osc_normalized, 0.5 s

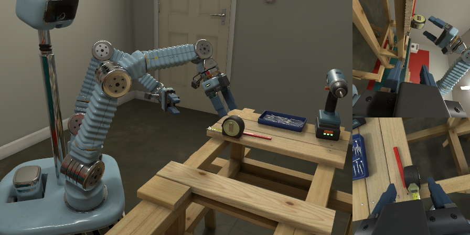R 569 -252 892, 36 -40 -84, -75 -67 0, 72. L 452 2 820, 9 -100 1, 0 1 100, 44. Camera 104 -1249 1303, 25 89 -38, 96 -26 2

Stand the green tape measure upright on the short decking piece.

[0.053, -0.077, -0.213, -0.013, -0.004, -0.014, -0.32, 0.003, 0.001, -0.002, 0.000, 0.000, 0.000, 0.07]
